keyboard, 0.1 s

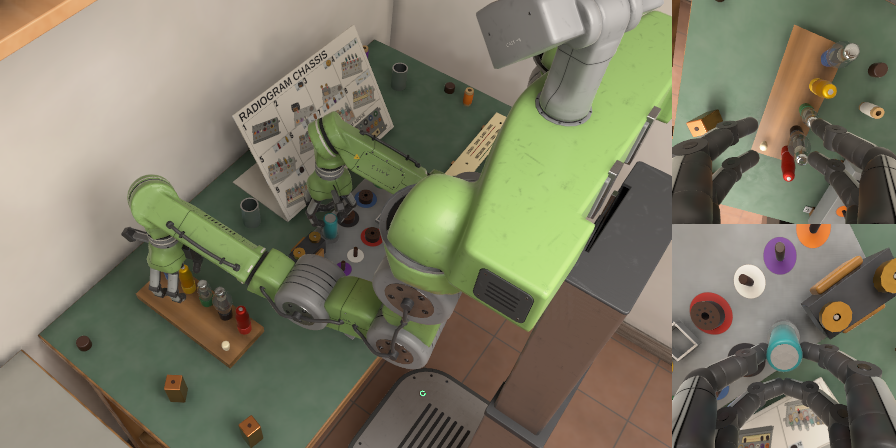R -8 1221 914, -2 100 -1, -95 -2 -30, 24, tips 19 -19 145, 18 21 146, -18 3 140, -18 -6 141. L -299 1156 703, 0 100 0, 31 0 95, 50, tips 18 33 147, 18 -33 147, -18 -33 147, -18 33 147. Base. Camera 1341, 1 81 59, 100 -1 0

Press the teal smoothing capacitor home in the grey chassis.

R> r2 x15
